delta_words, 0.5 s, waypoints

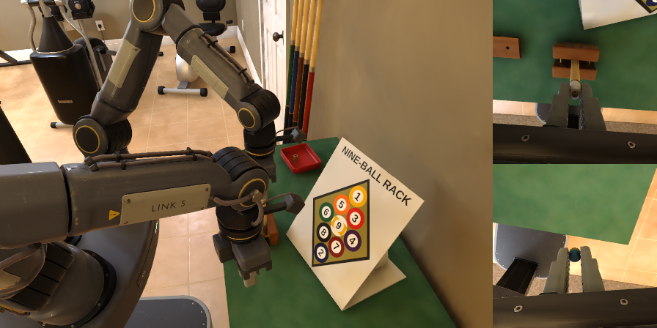R -34 528 357, 0 100 0, 39 0 -92, 12. L 0 573 615, 0 100 0, 13 0 -99, 11. Base. Camera 732, -4 62 78, 100 7 0

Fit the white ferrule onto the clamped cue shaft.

R up 1 close 12 L down 6 tipaway 0 open 19 B500500500
